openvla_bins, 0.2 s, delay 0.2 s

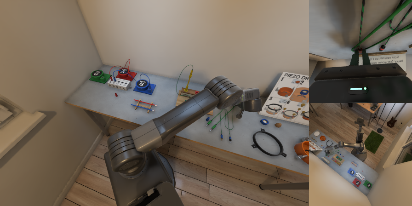R 611 -6 857, 21 -9 97, -95 -24 19, 10. Base. Head -30 52. Camera 689, 0 -62 -79

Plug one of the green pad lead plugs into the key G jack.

129 127 129 128 128 128 1 128 128 128 128 128
